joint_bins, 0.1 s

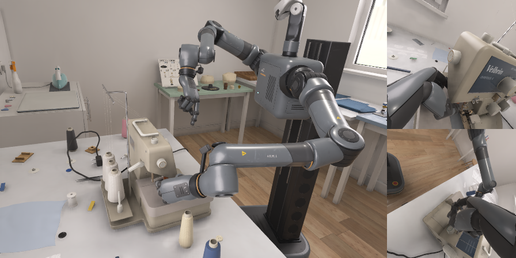R joints 114 33 -92 96 116 -49 -44, 516 144 1000, 41 -12 -91, -42 86 -30, 0, tips 35 77 95, 30 110 121, 6 40 65, -13 38 60. L joints 2 68 -4 90 114 -43 25, 580 405 861, 16 -86 -49, -94 -28 19, 9, tips 16 -25 124, 24 -58 125, 6 -44 69, -13 -41 61. Torso joints 595. Base. Camera 605 1051 1312, -14 -91 -38, -99 12 6

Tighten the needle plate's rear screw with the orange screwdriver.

128 128 128 128 128 128 128 0 128 128 128 128 128 128 128 128 128 128 128 128 128 128 128 128 128 128 128 0 128 128 128 128 128 128 128 128 128 128 128 128 128 128 128 128
